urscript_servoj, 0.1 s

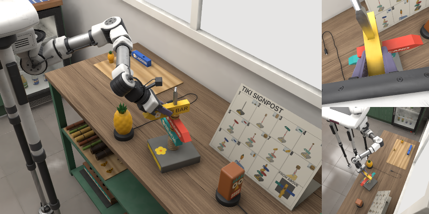R joints 24 109 93 100 117 97 -106, 527 -537 244, 70 -20 -69, -28 -96 0, 28. Torso joints 671. Base. Camera -100 -1319 1035, 48 63 -61, 80 -60 1
servoj([0.4192, 1.8974, 1.6254, 1.7465, 2.0342, 1.7010, -1.8448])
rq_move(191)
set_torso([0.671])
set_base([0.000, 0.000, 0.0000])

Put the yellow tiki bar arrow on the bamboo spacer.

servoj([0.4175, 1.8947, 1.6254, 1.7413, 2.0287, 1.6978, -1.8377])
rq_move(140)
set_base([0.000, 0.000, 0.0001])
